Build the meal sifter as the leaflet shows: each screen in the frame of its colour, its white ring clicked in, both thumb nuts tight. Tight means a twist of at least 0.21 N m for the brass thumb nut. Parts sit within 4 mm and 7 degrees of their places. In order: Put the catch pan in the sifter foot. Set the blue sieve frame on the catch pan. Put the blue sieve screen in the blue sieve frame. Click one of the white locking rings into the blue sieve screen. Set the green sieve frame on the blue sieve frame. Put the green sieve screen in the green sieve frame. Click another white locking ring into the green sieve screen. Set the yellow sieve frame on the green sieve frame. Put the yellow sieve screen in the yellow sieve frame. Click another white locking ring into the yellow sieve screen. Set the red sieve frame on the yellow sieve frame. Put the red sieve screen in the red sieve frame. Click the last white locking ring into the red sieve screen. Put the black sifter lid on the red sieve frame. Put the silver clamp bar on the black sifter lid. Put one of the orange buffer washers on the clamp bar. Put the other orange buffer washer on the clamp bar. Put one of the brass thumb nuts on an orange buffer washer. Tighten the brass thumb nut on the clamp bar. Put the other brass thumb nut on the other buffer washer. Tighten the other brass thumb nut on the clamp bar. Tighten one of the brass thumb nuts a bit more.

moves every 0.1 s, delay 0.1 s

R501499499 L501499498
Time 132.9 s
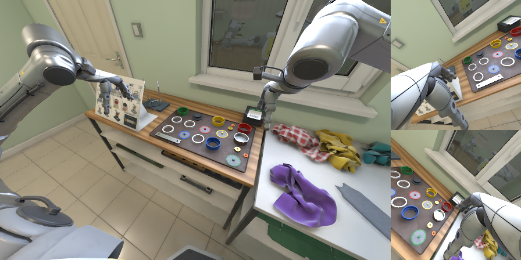C541 R554562339500600500529500596104t509490633i525612635m507613635r489613631e625527280 L421563362500600500471500404104t509510633i525388635m506387635r489387631e356562290 E517541

R501497499 L501497498
R500491498e500493501 L500490499e500491501
R500483498e500484501 L500482499e500483501
R501476498e500478501 L501475498e500477501
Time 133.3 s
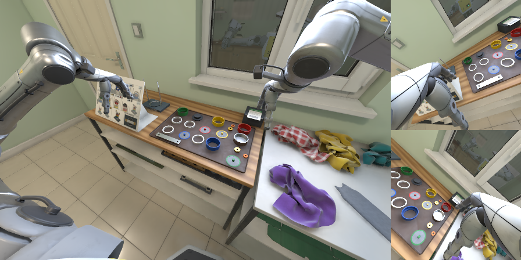C541 R553561339500600500529500596104t509490633i525612635m507613635r489613631e625528280 L420563362500600500471500404104t509510633i525388635m506387635r489387631e356563290 E517541

R501472498e499476500 L501472498e501473502
R501474499e499478500 L501474499e500475502
R501480499e499482501 L500480499e500481501
R501481499e500483501 L500481498e500482501
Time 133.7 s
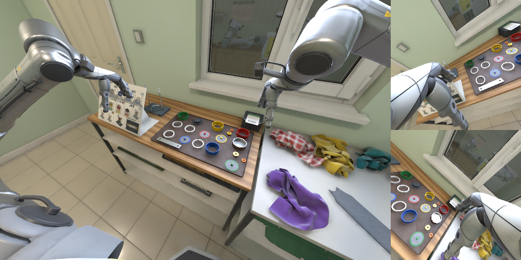C541 R554559339500600500529500596104t509490633i525612635m507613635r489613631e625526280 L421561362500600500471500404104t509510633i525388635m506387635r489387631e356561291 E517541

R500481499e500482501 L501480498e500481501
R500480498e500482501 L501479498e500480501
R501480498e500482501 L501479498e500480501
R501483499e501483501 L500483498e500482500
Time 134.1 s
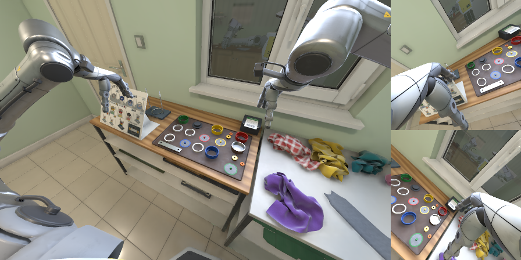C541 R553560339500600500529500596104t509490633i525612635m507613635r489613631e625527280 L421562362500600500471500404104t509510633i525388635m506387635r489387631e356562291 E517541

R501490499e501488501 L500489499e500488500
L501496499
hold
hold
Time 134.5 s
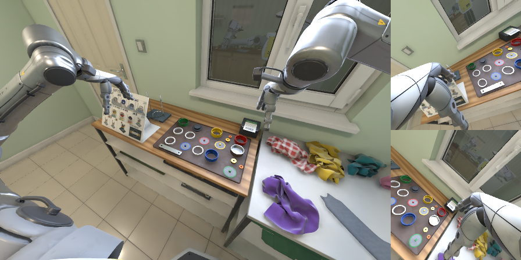C541 R554562339500600500529500596104t509490633i525612635m507613635r489613631e625527280 L421564362500600500471500404104t509510633i525388635m506387635r489387631e356562290 E517541

hold
hold
L500498498 B501501501
B503505502
B506511505
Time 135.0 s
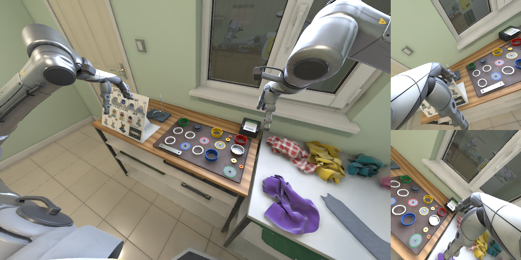C541 R554562339500600500529500596104t509490633i525612635m507613635r489613631e625527280 L421563362500600500471500404104t509510633i525388635m506387635r489387631e356562291 E517541

R499499500 B510517507
B513522510
B517528513
B520533515
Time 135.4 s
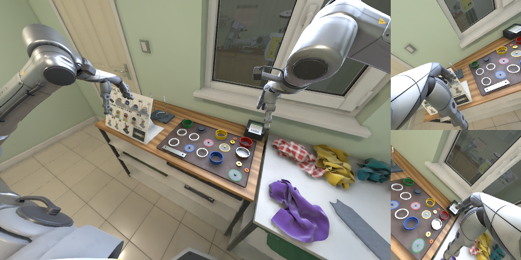C541 R553562339500600500529500596104t509490633i525612635m507613635r489613631e624527281 L420563362500600500471500404104t509510633i525388635m506387635r489387631e355562291 E517541

B522538517
B525543519
B527547521
B529551523
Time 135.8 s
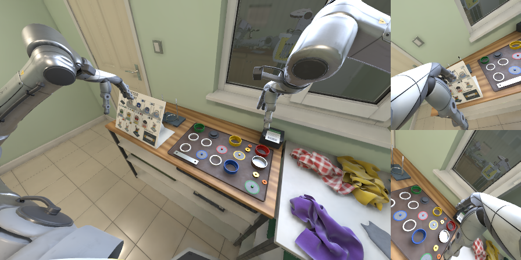C541 R553562339500600500529500596104t509490633i525612635m507613635r489613631e624527280 L420563362500600500471500404104t509510633i525388635m506387635r489387631e355562291 E517541

B531555525
B533558526
B535560527
B536562528
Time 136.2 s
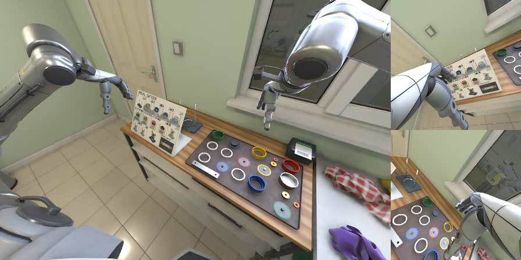C541 R553562339500600500529500596104t509490633i525612635m507613635r489613631e625527280 L420563362500600500471500404104t509510633i525388635m506387635r489387631e356562291 E517541

B536564529
B536564529
B537565529
B537565529
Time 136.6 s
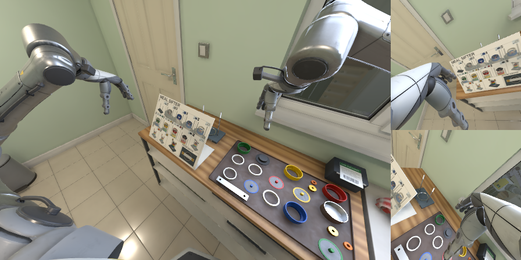C541 R553562339500600500529500596104t509490633i525612635m507613635r489613631e625527280 L420564362500600500471500404104t509510633i525388635m506387635r489387631e356562290 E517541

B537564529
B536563528
B535562527
B533559526
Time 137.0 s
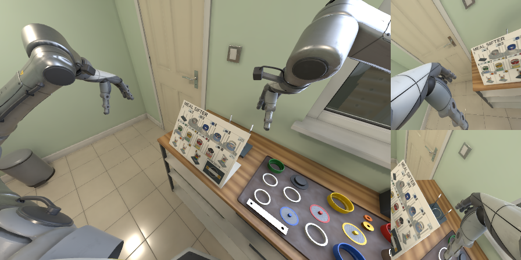C541 R554562339500600500529500596104t509490633i525612635m507613635r489613631e625527280 L420564362500600500471500404104t509510633i525388635m506387635r489387631e356562290 E517541

B532556525
B530552524
B528548522
B526544520
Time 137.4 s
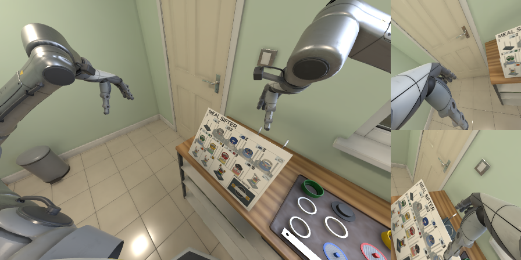C541 R554561339500600500529500596104t509490633i525612635m507613635r489613631e626526279 L421564361500600500471500404104t509510633i525388635m506387635r489387631e356562290 E517541

B523540518
B521536516
B518530514
B515525511
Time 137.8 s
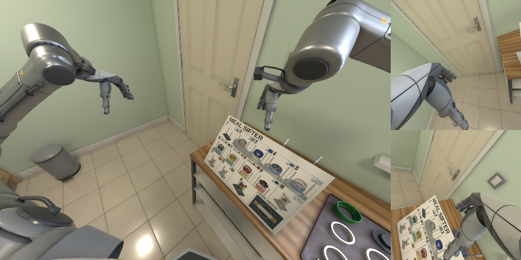C541 R554561339500600500529500596104t509490633i525612635m507613635r489613631e626527279 L421564361500600500471500404104t509510633i525388635m506387635r489387631e356562290 E517541

B511519509
B508513506
B504507503
hold
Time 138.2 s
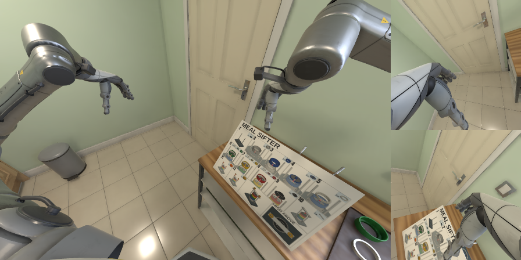C541 R554561338500600500529500596104t509490633i525612635m507613635r489613631e626527279 L421564361500600500471500404104t509510633i525388635m506387635r489387631e357562290 E517541

hold
hold
hold
hold
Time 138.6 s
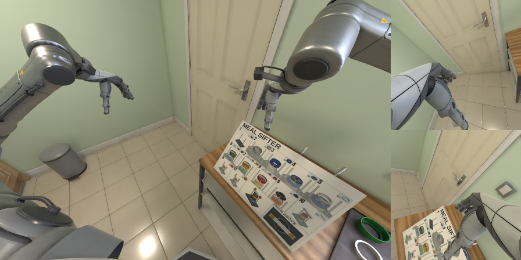C541 R554561339500600500529500596104t509490633i525612635m507613635r489613631e625527280 L421563362500600500471500404104t509510633i525388635m506387635r489387631e356562291 E517541

E494500
E475502
E446504
E412506
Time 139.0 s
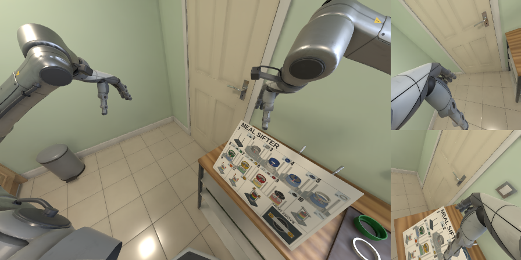C541 R550561340500600500526500597104t509490633i525612635m507613635r489613631e624527283 L417564360500600500474500403104t509510633i525388635m506387635r489387631e354562286 E515541

E383507
E362508
E351509
E353510
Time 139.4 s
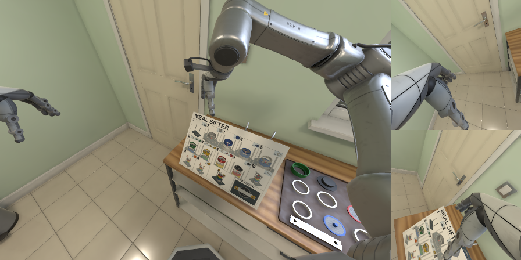C543 R497561353500600500483500599104t509490633i525612635m507613635r489613631e587526332 L368563314500600500517500401104t509510633i525388635m506387635r489387631e342561221 E491542

E366509
E391507
E424505
hold
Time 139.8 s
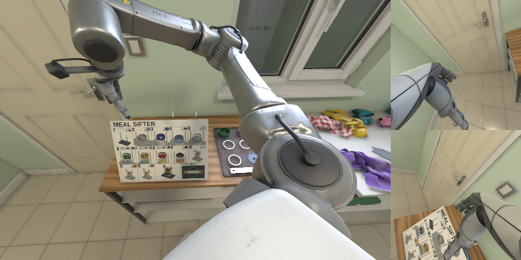C545 R427560332500600500431500573104t509490633i525612635m507613635r489613631e513525365 L340562228500600500569500427104t509510633i525388635m506387635r489387631e370561137 E457544

hold
hold
hold
hold
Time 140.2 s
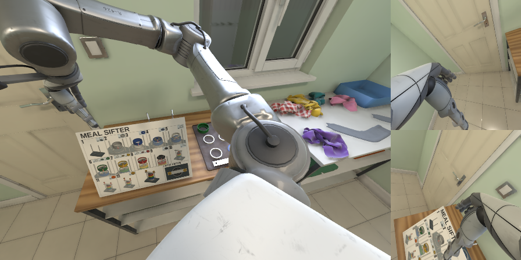C545 R412560321500600500421500562104t509490633i525612635m507613635r489613631e493525366 L342562206500600500579500438104t509510633i525388635m506387635r489387631e384560119 E449545

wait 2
Rm500499500
Ri498500500m499487501r500493501
Ri495500500m498454486r499465497
Ri493500499m499442464r500435471
Ri494500499m501452451r500442448
Rm502478462r503468446
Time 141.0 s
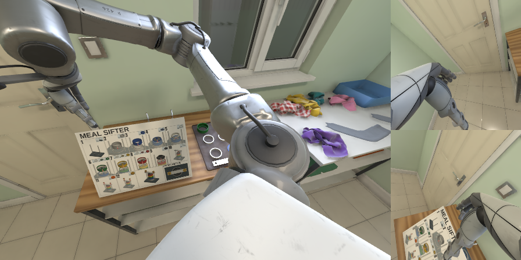C545 R412560321500600500421500562084t509490633i520612635m505569622r487575627e493525366 L342562206500600500579500438104t509510633i525388635m506387635r489387631e384560119 E449545

Rm501494482r501493467
Ri499500500m501498493
Rm500500495
Rr500500499
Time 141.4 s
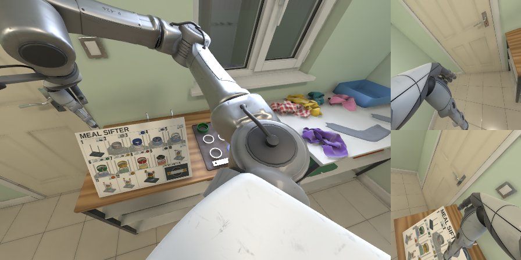C545 R412560321500600500421500562074t509490633i517612634m507547584r489543573e493525366 L342562206500600500579500438104t509510633i525388635m506387635r489387631e384560119 E449545

hold
hold
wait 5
R515499506500505500500
R529499511500510500500
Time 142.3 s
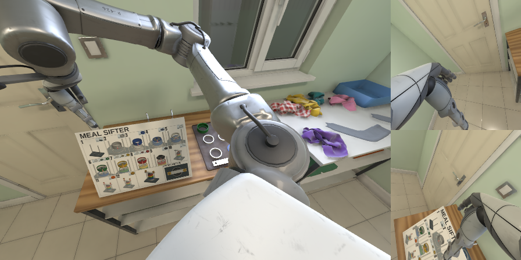C545 R412560321500600500421500562074t509490633i516612634m507547580r489543572e493525366 L342562206500600500579500438104t509510633i525388635m506387635r489387631e384560119 E449545

R543499516500515500500e532489507
R551499520500518500500t501504501i500493502e542480505
R554499521500519500500t501507501e548475502
R555499521500519499500i500494501
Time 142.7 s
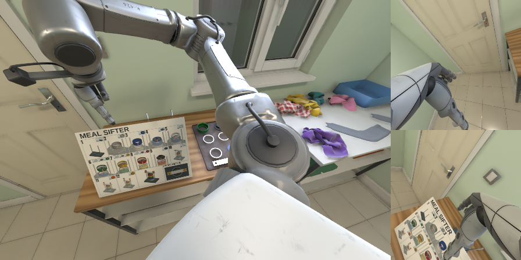C545 R427560327499600500435500576072t509491633i516611634m507547580r489543572e506520368 L342562206500600500579500438104t509510633i525388635m506387635r489387631e384560119 E449545

R555499521500520499500t500503501i500496501
R554499522500520499500t500512502i501486502m500500498r500501497
R554499522500520499500t500501500i500500499m500500501r501500500
R554500522500520498500t500507501i500493501m500500499r500500499
